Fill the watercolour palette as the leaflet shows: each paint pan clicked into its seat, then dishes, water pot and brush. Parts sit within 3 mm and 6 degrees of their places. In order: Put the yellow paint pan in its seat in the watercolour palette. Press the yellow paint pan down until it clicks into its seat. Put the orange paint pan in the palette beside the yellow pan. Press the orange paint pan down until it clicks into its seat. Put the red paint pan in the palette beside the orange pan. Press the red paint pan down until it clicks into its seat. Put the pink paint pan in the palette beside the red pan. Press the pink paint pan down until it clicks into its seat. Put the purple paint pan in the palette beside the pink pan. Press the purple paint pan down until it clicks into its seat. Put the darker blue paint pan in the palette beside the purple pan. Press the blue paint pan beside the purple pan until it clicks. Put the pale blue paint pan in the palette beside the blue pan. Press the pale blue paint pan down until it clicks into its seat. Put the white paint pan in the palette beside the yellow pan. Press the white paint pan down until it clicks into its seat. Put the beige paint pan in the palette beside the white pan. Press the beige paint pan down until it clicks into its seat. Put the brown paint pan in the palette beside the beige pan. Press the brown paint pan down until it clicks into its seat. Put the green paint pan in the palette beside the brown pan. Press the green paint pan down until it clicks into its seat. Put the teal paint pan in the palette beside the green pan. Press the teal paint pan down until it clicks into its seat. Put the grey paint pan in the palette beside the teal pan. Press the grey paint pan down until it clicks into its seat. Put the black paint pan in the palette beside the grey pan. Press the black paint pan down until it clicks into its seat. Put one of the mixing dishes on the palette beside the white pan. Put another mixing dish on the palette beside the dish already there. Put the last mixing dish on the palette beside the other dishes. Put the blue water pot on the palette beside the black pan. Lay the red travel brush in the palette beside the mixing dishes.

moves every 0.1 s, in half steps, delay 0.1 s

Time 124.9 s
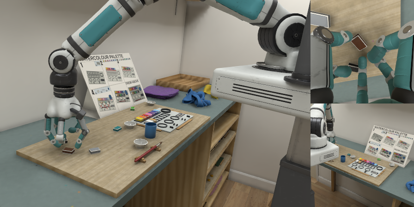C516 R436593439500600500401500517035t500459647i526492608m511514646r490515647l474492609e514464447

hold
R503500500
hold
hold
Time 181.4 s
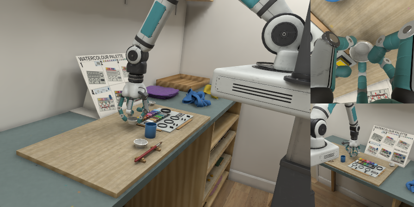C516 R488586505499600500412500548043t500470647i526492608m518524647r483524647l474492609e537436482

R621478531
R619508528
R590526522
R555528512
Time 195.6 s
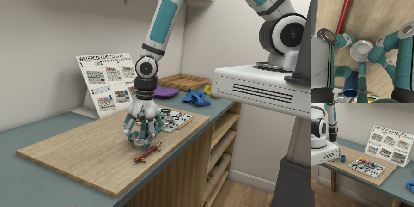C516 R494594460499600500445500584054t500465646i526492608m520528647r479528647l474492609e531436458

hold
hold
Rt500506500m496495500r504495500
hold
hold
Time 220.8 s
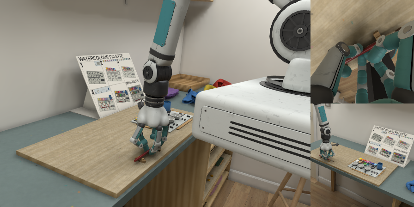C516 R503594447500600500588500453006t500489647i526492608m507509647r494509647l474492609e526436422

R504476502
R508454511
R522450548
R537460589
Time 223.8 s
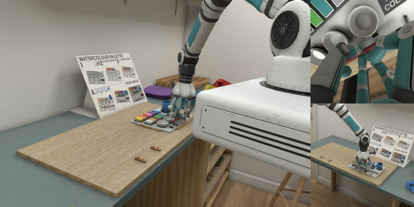C516 R535590527500600500588500452006t500489647i526492608m507509647r494509647l474492609e553459453

R502514496
R500510497
R500506497
R502504499
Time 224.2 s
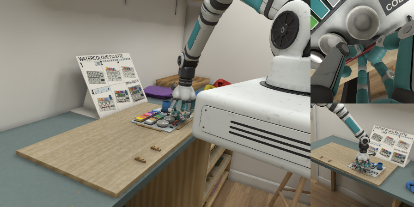C516 R536593527500600500588500452006t500489647i526492608m507509647r494509647l474492609e553461454

R502502499
hold
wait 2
Rt500492499m503505500r497505500
hold
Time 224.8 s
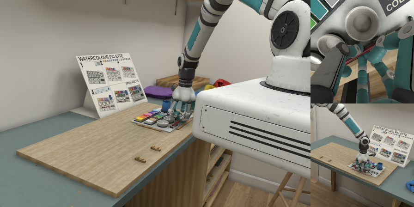C516 R536594527500600500588500452006t500489647i526492608m507509647r494509647l474492609e553461454

Rt500492499m503505500r497505500
Rt500496501
Rt500500501m501500500r499500500
Rt500502501m500499500
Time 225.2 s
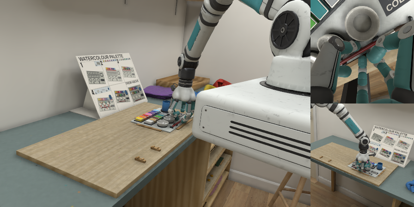C516 R536594527500600500588500452020t500481646i526492608m510514647r491514647l474492609e553461454

Rt500503500
hold
hold
R500476497
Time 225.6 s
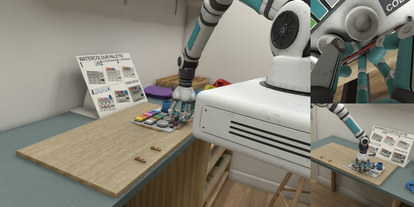C516 R536594527500600500588500452017t500484646i526492608m510513647r490513647l474492609e553461454

R499452498504500502500
R498422504519500509500
R496402508533500515500
R495386511542500521500
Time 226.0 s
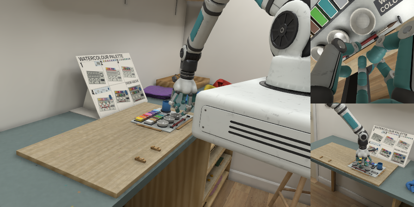C516 R535582528495599509588509452017t500484646i526492608m510513647r490513647l474492609e554453451

R497388512545500522500
R497406512537500518500
R496430508528500515500
R496442508524500512500
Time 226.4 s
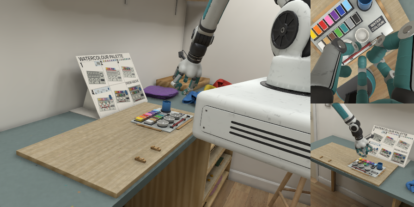C516 R533560532482591538584534459017t500484646i526492608m510513647r490513647l474492609e559434437

R499446508523500511500
R501450504521500509500
R501466502515500507500
R500484500
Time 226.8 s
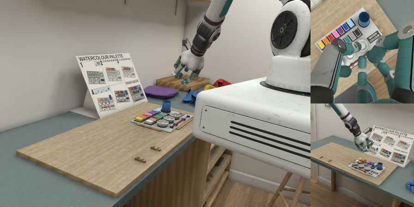C516 R533549534476582552581546465017t500484646i526492608m510513647r490513647l474492609e561427430

hold
hold
hold
Rt500496502i501500504m502503501r498503501l499500504
Rt500479507i509497521m512517506r488517506l491497521
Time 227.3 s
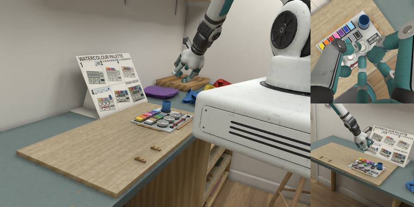C516 R533548534475581553581547466017t500484646i526492608m510513647r490513647l474492609e561426429

Rt500459507i532490536m528539506r472538506l468490536
Rt500441500i547485533m534547502r463551500l453484533
Rt500450495i549484516m531543494r468544494l451484516
Rt500467493m520527493
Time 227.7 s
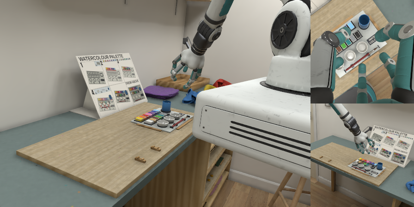C516 R533548534475581553581547466098t500443654i554483644m533546654r466546654l446483644e561426429

Rt500485495i515495498m510514494l486495498
hold
hold
Rl499500500
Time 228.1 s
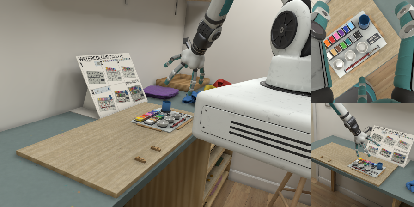C516 R533548534475581553581547466158t500410647i585473647m553572647r447573647l415472647e561426429

hold
Rt500501500
hold
hold
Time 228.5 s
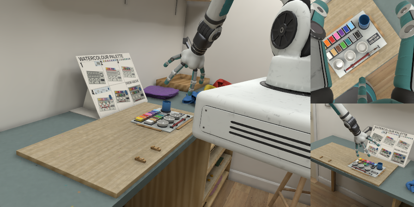C516 R533548534475581553581547466158t500410646i585472646m553573646r447573647l414472647e561426429

hold
hold
hold
hold
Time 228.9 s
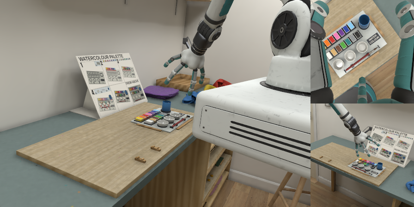C516 R533548534475581553581547466158t500410646i585472646m553573646r447573647l414472647e561426429

done
